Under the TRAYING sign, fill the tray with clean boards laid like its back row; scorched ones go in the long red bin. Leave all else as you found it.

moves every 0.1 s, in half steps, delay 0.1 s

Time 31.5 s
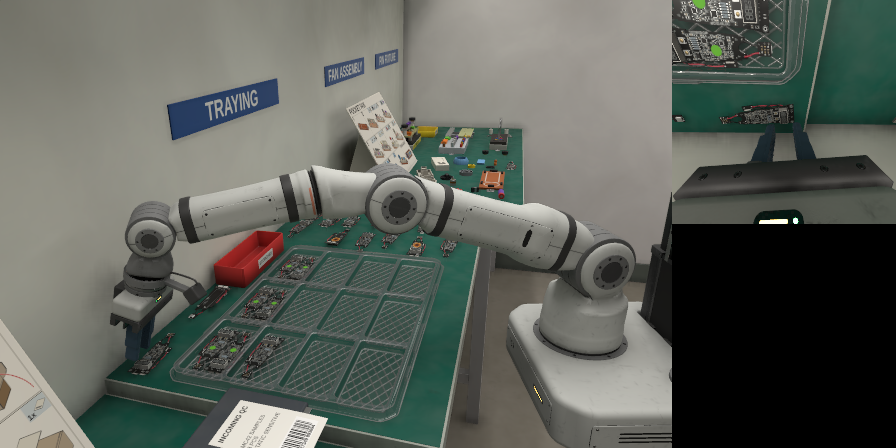C521 R413630436471596506481500402025e521570449

hold
hold
R506506497500498500500
R512514495500496500500
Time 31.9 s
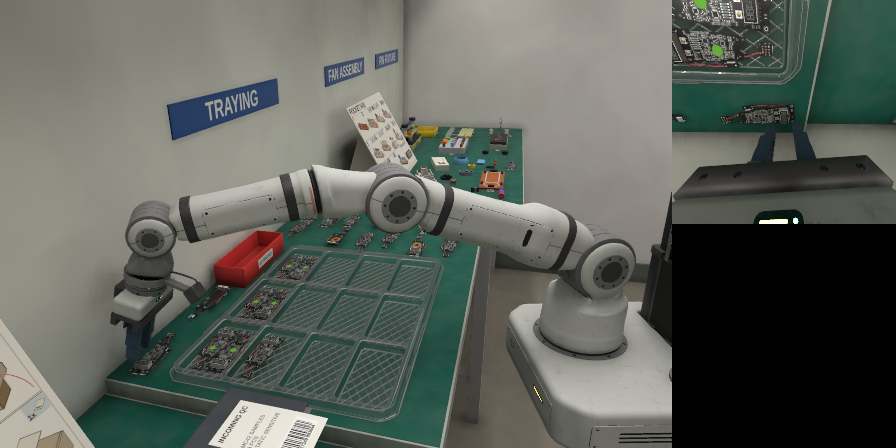C521 R413630436471596506481500402025e521570449

R510520496
R506522500
R501520501
R500516500
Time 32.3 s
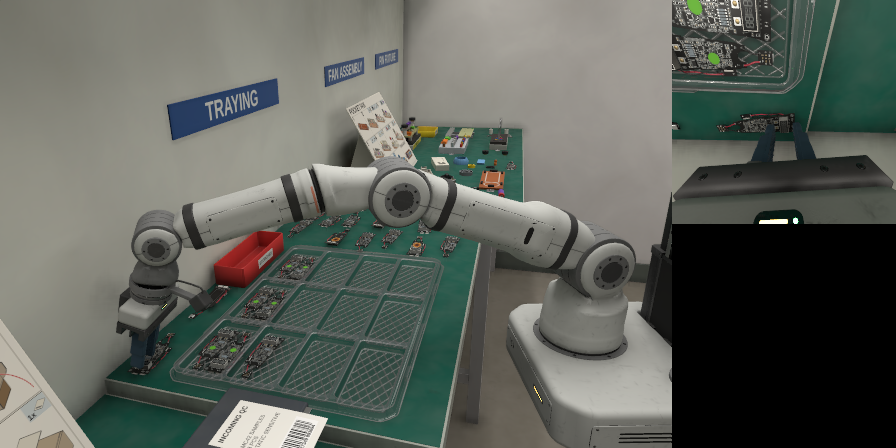C521 R414634435471596505483500401025e522567449

hold
R500504500
hold
hold
R500500500500500500484
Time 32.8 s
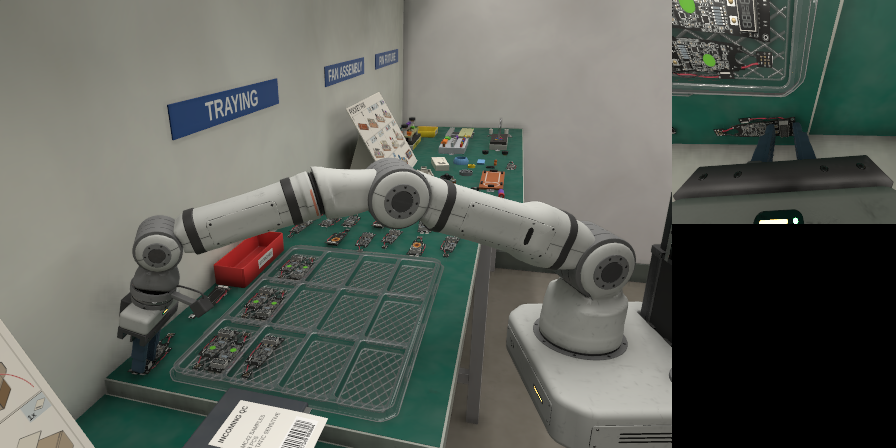C521 R414636435471596505483500401025e522568449

hold
hold
hold
hold
hold
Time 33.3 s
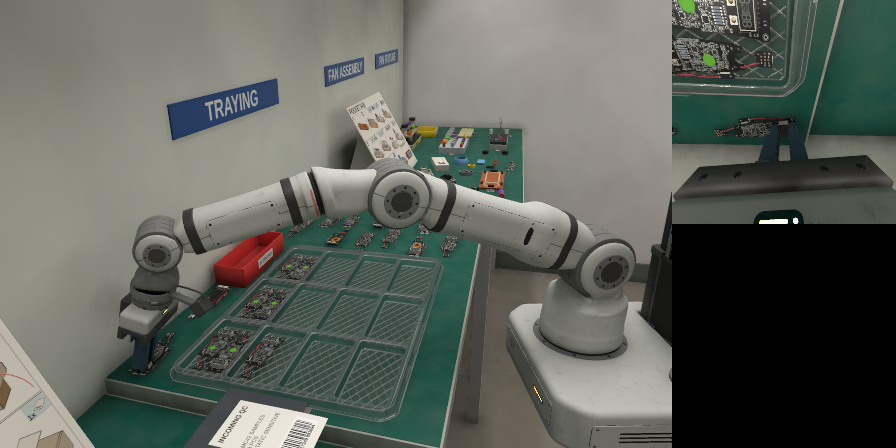C521 R414636435471596505483500401012e522568449

R500488500500500500497
R500468500500500500497
R517456498501502501497
R546462494501502501505
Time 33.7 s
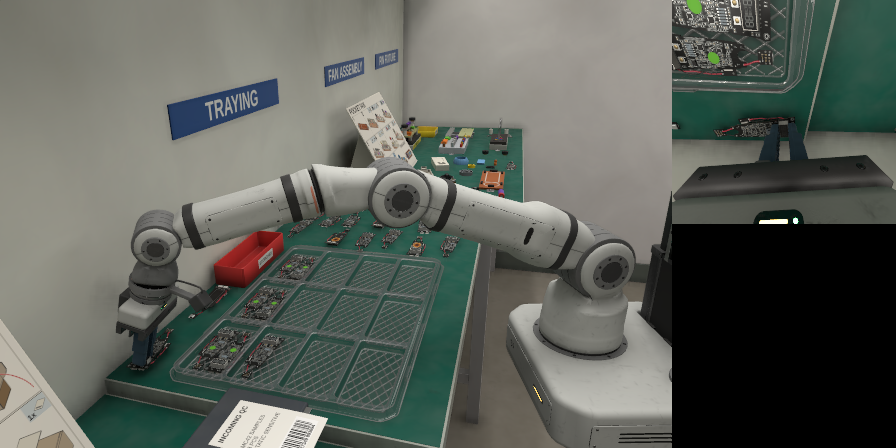C521 R414633435471596505483500402012e522567449

R577476487500504500500
R600488483499506499500
R610498482499508499500
R614500481500508500500
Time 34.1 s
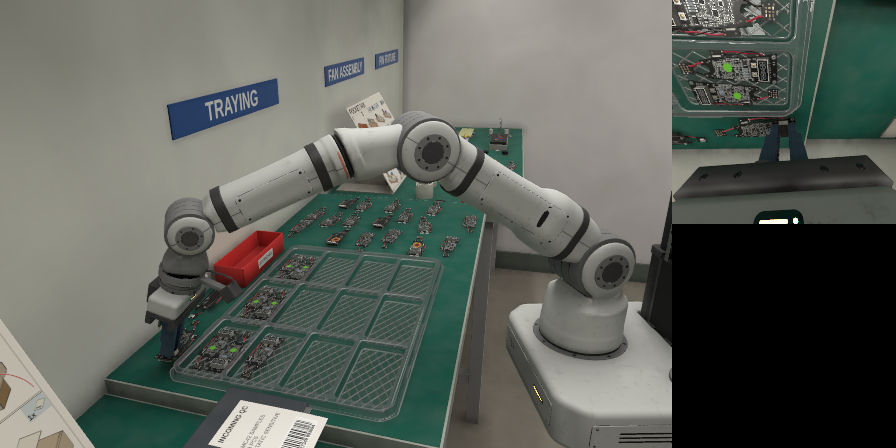C521 R430628433471595506479500402012e533549449

R613502482501510499500
R613502482500510497500
R607502484500510497500
R594500485500508497500
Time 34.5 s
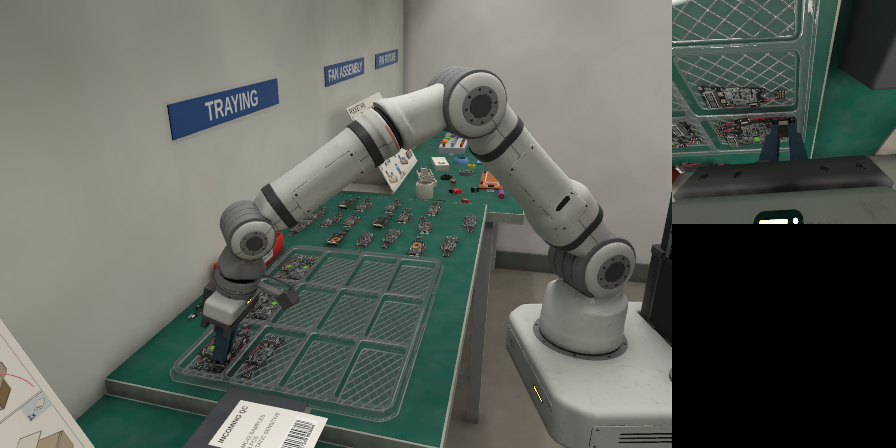C521 R453629429471595508473500404012e548533448

R576500488
R554500492499504499500
R534500496
R516500497500502500500
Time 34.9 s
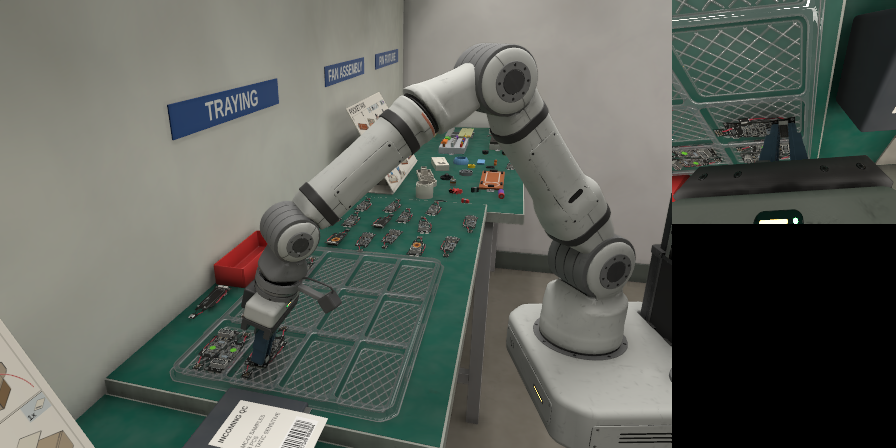C521 R467629427472596509469500405012e558525447

hold
hold
hold
R500514500
R500528500
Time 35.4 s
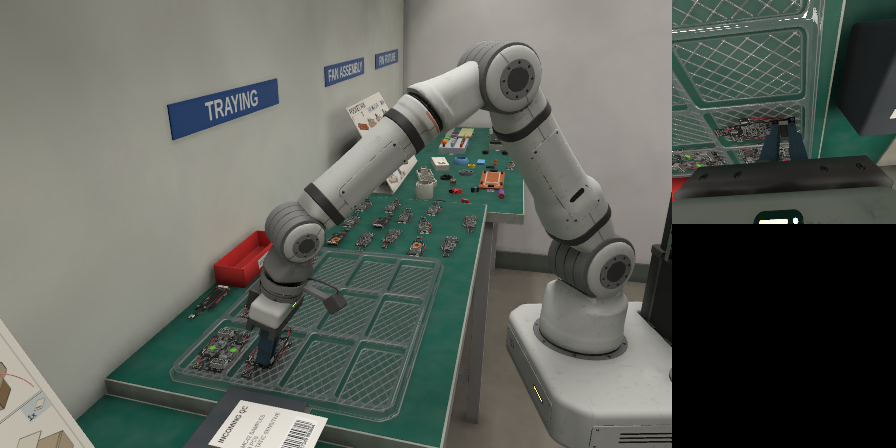C521 R468629427472596509469500405012e559524447

R500536500
R500530500
R501518501
hold
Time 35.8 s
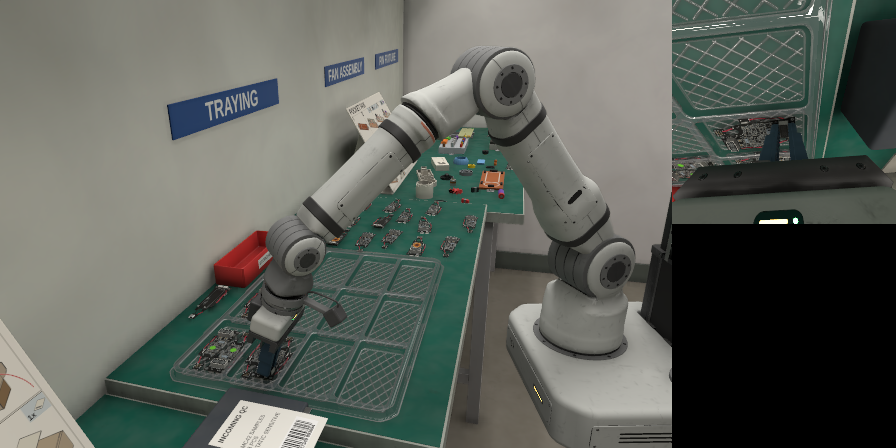C521 R468635427472596509469500405012e557526447

R500500500500502500500
hold
hold
R503498500
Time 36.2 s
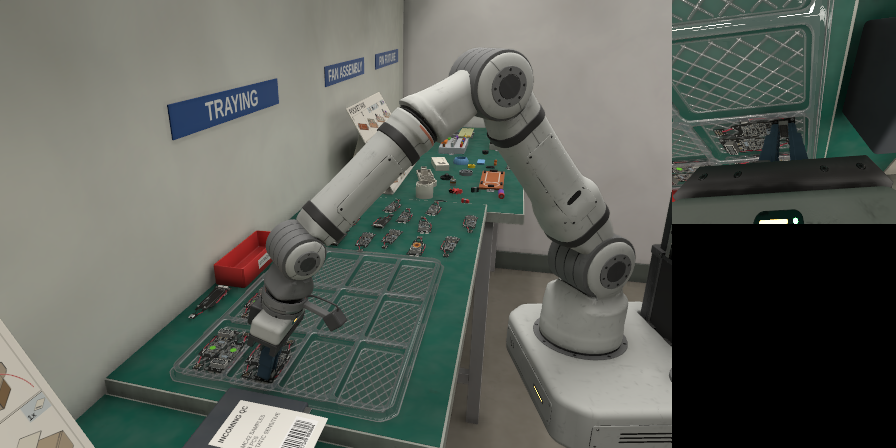C521 R468636427472596509468500405012e556526446

R501498501500500500513
hold
R500500500
hold
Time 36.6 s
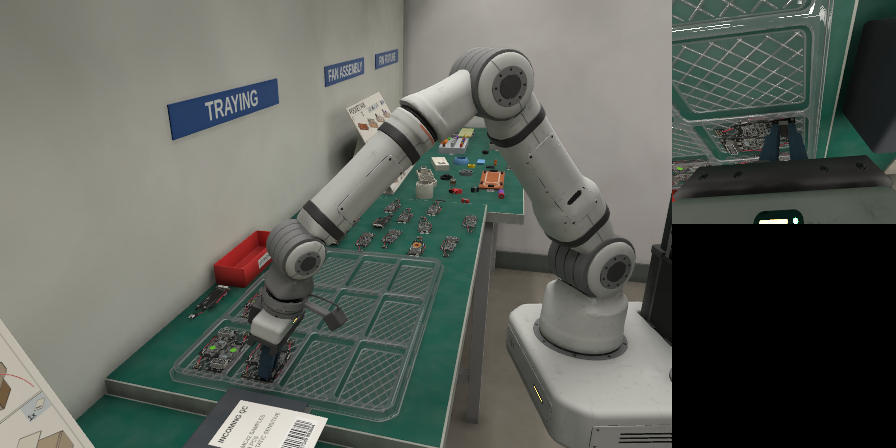C521 R468635427472596509468500405012e556526446

hold
hold
R499490501
R500474503
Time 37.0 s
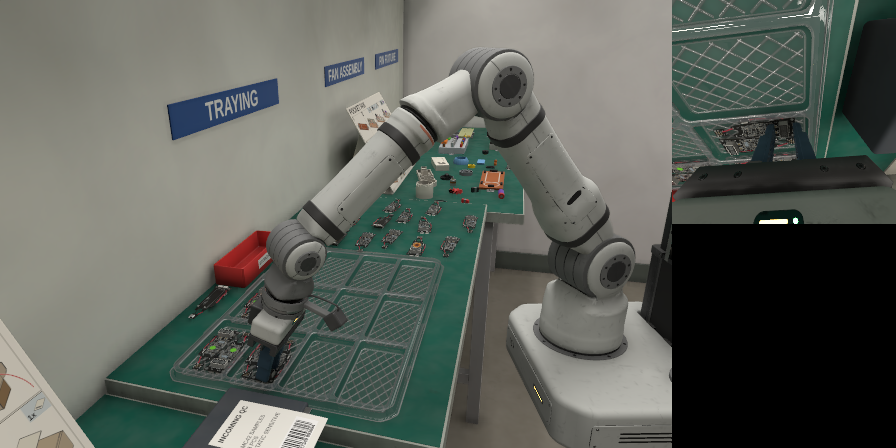C521 R468636427472596509468500405025e556526446

R500464521
R502464550
R503476584500500497500
R504488609
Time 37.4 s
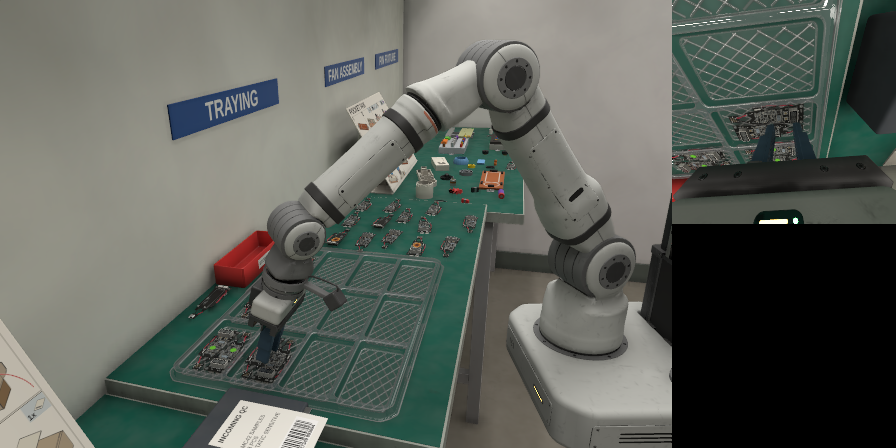C521 R468629433472596509468500405025e559524449

R505496628500500497500
R504498636499502499500
R504500642497502497500
R504502642499502496500
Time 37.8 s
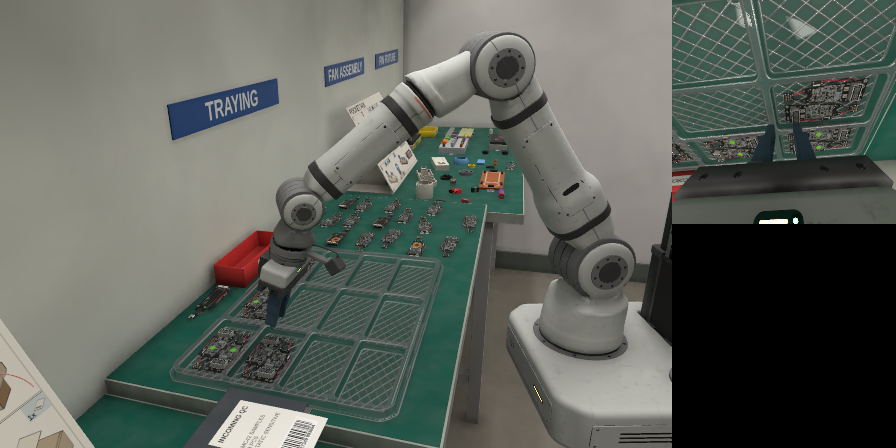C521 R469628459474596508468500405025e561521460

R504500642
R504498642500502497500
R505498643500502497500
R504500642500502497500
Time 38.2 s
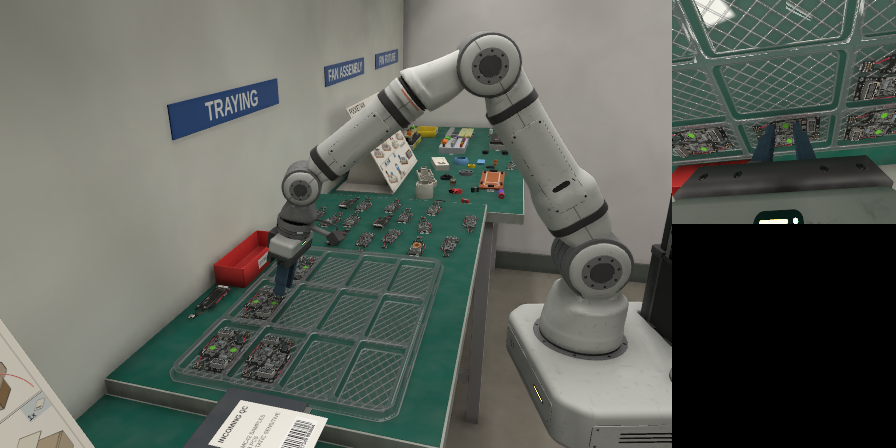C521 R469628488477597508467499406025e561521471

R504500642500502497500
R504500642500502497500
R505498643500502497500
R504500642500502497500
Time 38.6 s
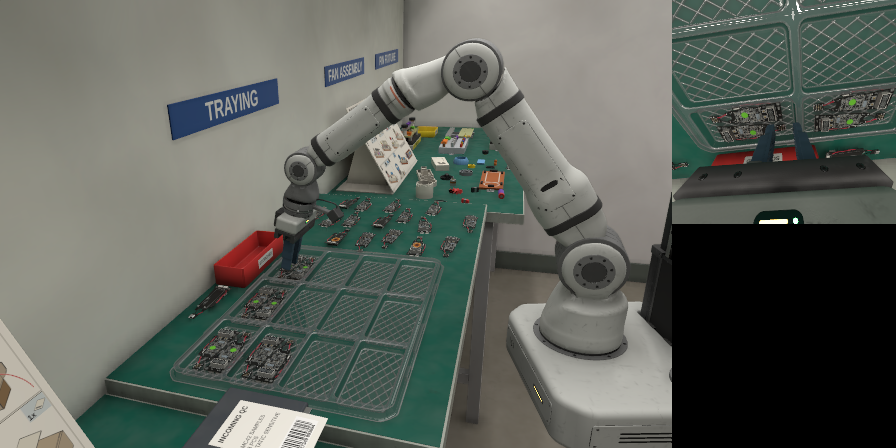C521 R470628517479597507466500406025e559524483

R504500642500502497500
R504500642500502497500
R504498642500502497500
R504498642500500497500
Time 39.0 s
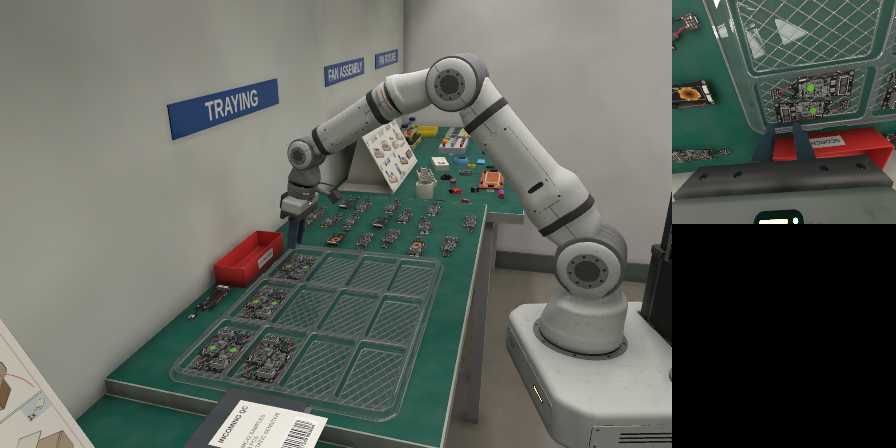C521 R471628549481598507465500407025e555533501

R504500642500500497500
R504500642500502497500
R504500639
R503502632499502499500
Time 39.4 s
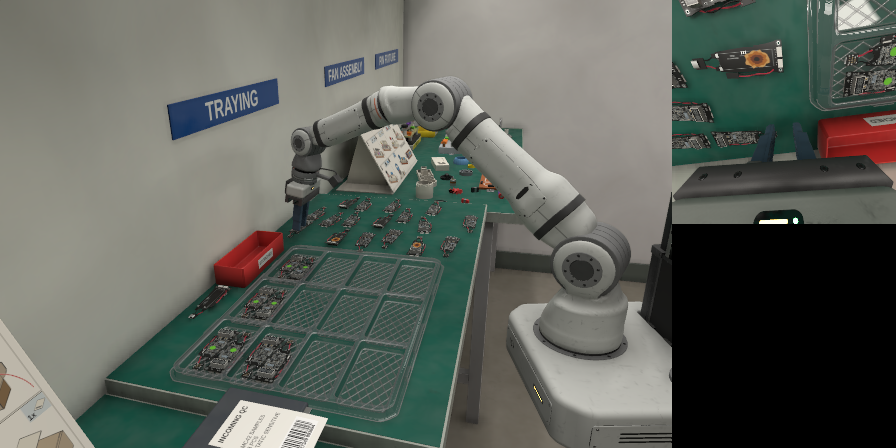C521 R472628574483598506464500407025e552542513

R502504616
R500504599500502497500
R502504577
R501510555
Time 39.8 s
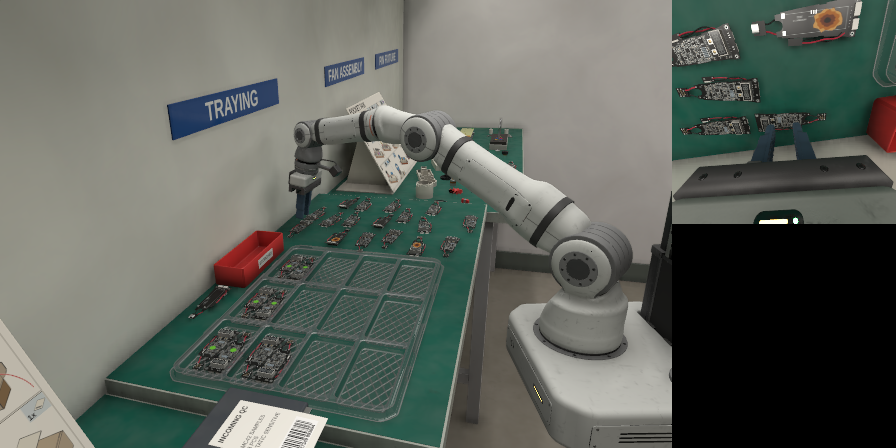C521 R472629597485599506463500407025e548561527

R500510533
R499504514
hold
R500498500500500500500
